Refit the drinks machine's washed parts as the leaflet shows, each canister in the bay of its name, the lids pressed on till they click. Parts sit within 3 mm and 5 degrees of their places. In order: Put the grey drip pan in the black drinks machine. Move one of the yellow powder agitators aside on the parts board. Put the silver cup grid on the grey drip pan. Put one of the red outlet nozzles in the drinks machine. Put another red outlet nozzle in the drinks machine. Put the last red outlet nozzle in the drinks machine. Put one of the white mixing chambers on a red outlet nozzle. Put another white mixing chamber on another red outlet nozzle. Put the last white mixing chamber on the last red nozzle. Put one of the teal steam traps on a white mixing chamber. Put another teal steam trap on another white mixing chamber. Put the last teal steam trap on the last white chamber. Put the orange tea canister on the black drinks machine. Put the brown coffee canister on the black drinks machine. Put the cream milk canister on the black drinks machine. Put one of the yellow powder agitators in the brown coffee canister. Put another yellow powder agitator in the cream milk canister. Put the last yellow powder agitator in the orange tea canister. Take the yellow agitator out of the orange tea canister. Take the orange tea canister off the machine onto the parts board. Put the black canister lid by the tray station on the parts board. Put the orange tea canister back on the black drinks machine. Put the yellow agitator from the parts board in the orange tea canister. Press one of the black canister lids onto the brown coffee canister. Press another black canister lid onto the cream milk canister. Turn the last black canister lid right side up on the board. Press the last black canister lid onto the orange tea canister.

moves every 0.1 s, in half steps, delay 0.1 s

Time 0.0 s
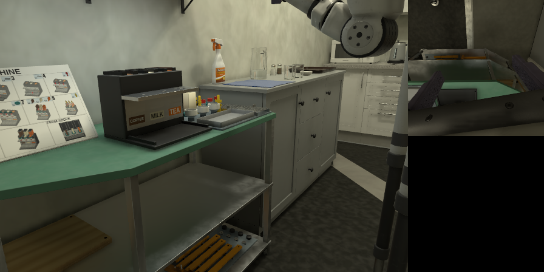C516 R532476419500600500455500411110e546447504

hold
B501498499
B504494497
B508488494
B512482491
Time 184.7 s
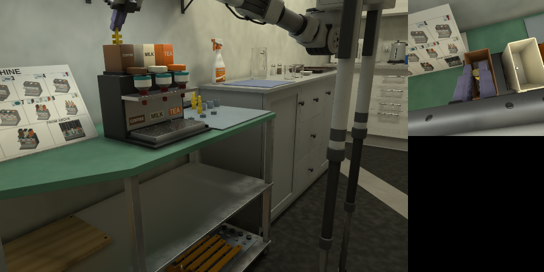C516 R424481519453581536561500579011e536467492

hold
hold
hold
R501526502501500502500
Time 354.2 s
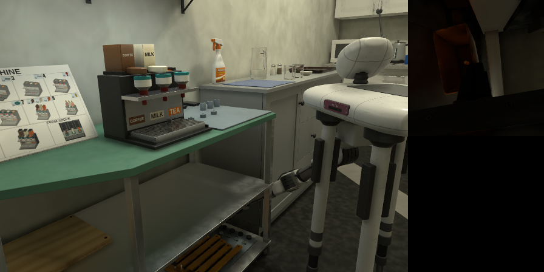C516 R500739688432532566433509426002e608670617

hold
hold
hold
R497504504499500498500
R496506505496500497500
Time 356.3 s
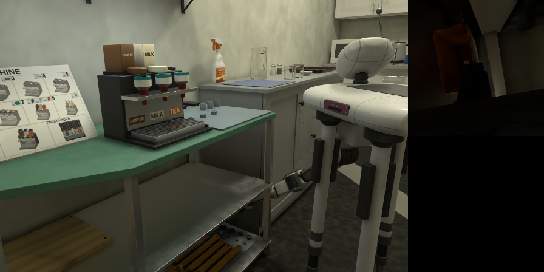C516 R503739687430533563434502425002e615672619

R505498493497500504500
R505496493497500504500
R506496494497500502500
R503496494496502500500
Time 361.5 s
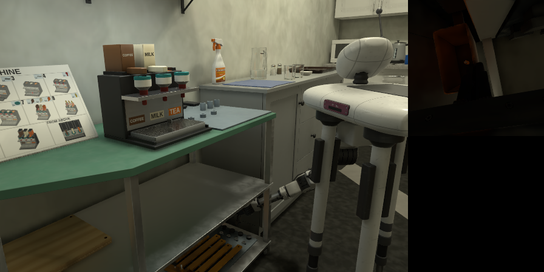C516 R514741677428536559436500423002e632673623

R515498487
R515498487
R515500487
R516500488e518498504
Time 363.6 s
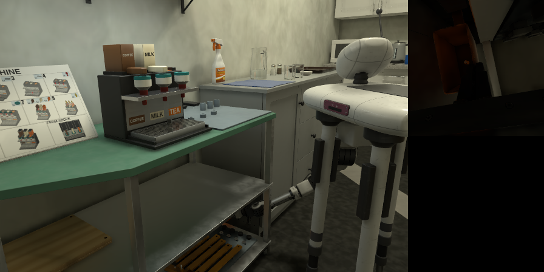C516 R527740668428538557438500422002e647672626

R500494496498500492500
R502496495496500493500
R503494496496500493500
R502496495496500493500
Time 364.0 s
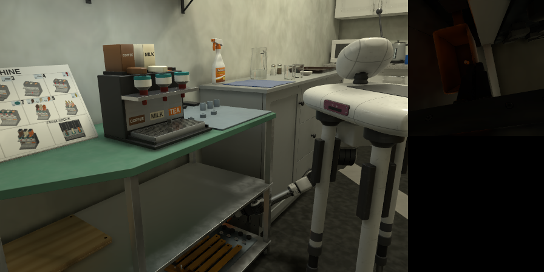C516 R527739667430544557437501422002e646668629

R503496496498500492500
R502494495496502493500
R502494495497502495500
R503494496497502495500
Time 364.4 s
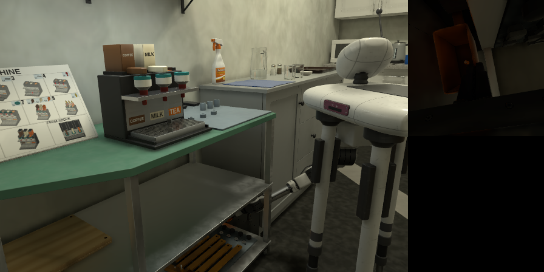C516 R527739666433549556437502423002e645665632

R502496495498502492500
R502494495498502492500
R502494495496502493500
R500494496497502495500e488480511
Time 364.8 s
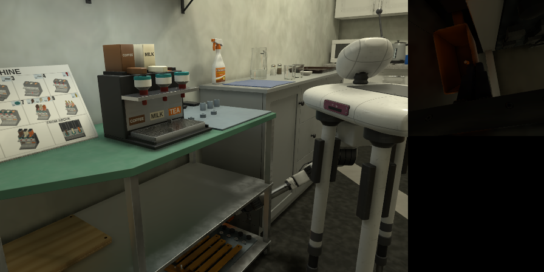C516 R528738665437554556435504424002e643661635

R501494497497504495500e486480512
R501496497496504493500e489484509
R501496497496502493500
R499494498497500495500
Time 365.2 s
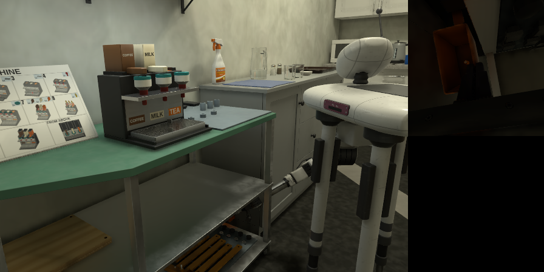C516 R528737664441559556434505425002e641657637

R501496497496502493500
R501494497496502493500
R502494499496500493500
R502496499496500493500
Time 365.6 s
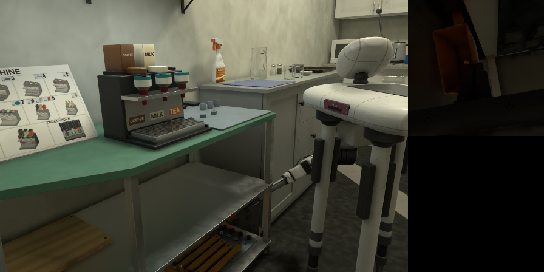C516 R528736664445563554433505426002e639654638

R502496499496500493500
R502496499495500496500
R504496500495500496500
R507496501495500496500
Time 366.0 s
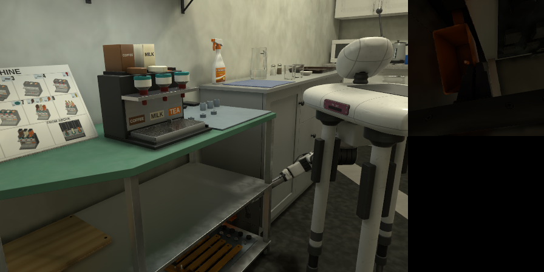C516 R528735664447567552433505426002e638651640

R508494498494500494500
R513496495493500495500
R517496493494500497500
R519496494494502497500
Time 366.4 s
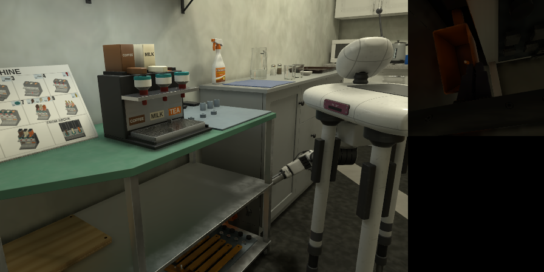C516 R530734663450571549434505425002e638648641

R518496492494502497500e511486508
R512498493e506488506
hold
hold
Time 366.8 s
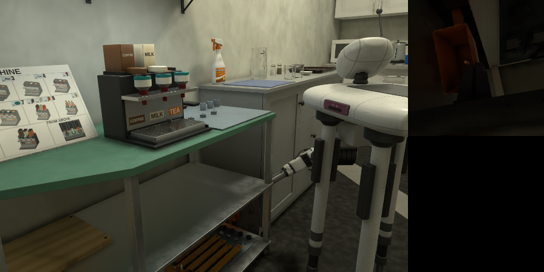C516 R534734662452574546433503426002e641645643

hold
Re506514494
R498498501e522538483
Re533558473
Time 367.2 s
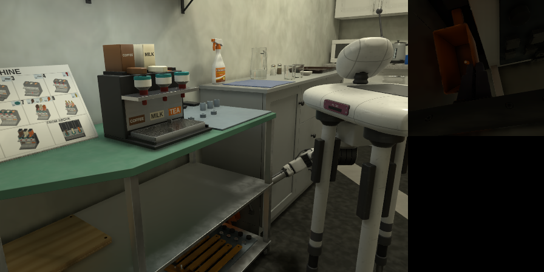C516 R534734662452574546433503426002e642649641

R499498503e532564466
R498496501501500502500e529564461
Re524564457
R498498501e520564454
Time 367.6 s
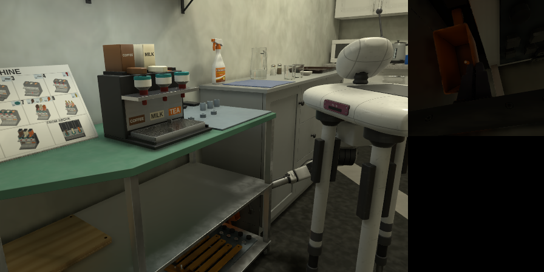C516 R534734661452575546433503426002e648662634

R501498502e513550463
R501498502
hold
hold
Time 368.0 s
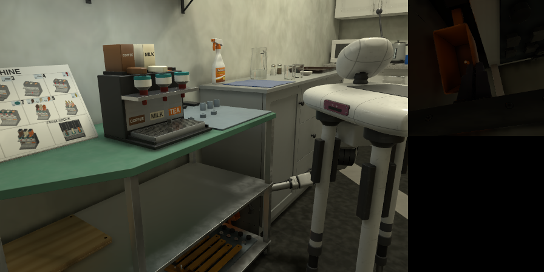C516 R534734662452574546433503426002e650668629

R503498498500498500500
R507498496499496498500
R510498494497494499500
R510498494497494499500
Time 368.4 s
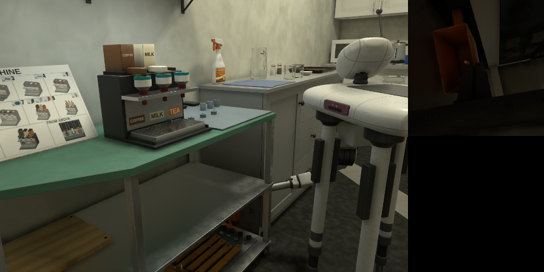C516 R535734661451575544435502424002e651667630

R510496494497496499500
R511496491498496497500
R516498491496496497500
R517498490496498497500
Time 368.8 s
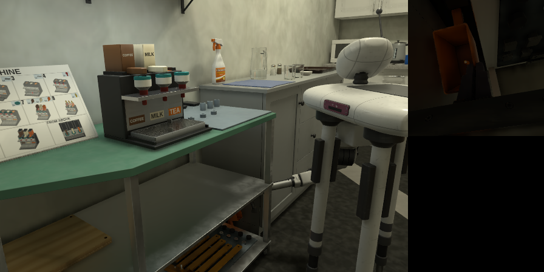C516 R537733659451577541437502422002e653666630

R517498490496498497500
R516498491496498497500
R510498497
hold
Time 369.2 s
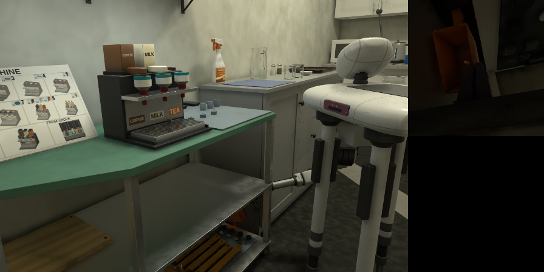C516 R541733658452579538438500421002e657664631

hold
hold
R509500495498500497500
R515500489497500495500
R518498488495500496500
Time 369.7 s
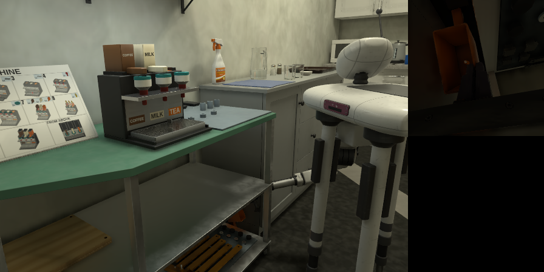C516 R542733657453580537438500421002e657664631

R518500488495500496500
R517498490494500494500
R516498491495498496500
hold
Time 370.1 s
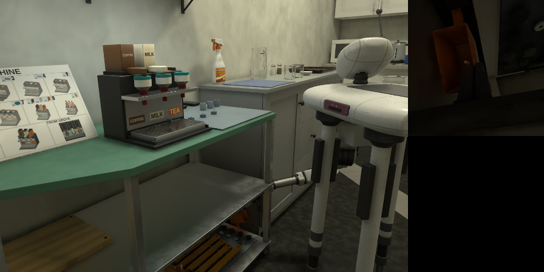C516 R545733655456583535438500421002e659663631

R503500498499500498500
hold
hold
R505500497497500499500
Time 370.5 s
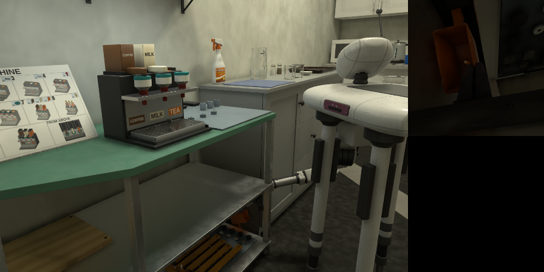C516 R546733654457584533438499421002e660662632

R511502491495498498500
R512502489494498497500
R512502489494498497500e506488506
R513500490494498497500
